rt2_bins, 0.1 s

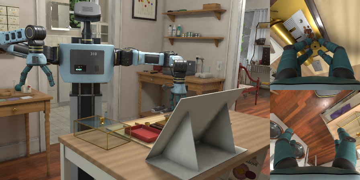R 447 -235 241, 0 0 -100, 7 100 0, 112, tips 19 -66 131, 19 66 131, -19 66 131, -19 -66 131. L 436 449 104, 0 0 -100, -100 -6 0, 16, tips 18 16 131, 19 -16 130, -19 -14 130, -19 15 130. Base. Camera 1703 -63 435, -96 21 -18, 21 98 3

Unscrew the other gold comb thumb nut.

0 128 128 128 128 128 128 0 128 128 128 128 128 128 128 128 128 128 128 128 128 128 128 128 128 128 230 128 128 128 128 128 128 128 128 128 128 127 128 128 128 128
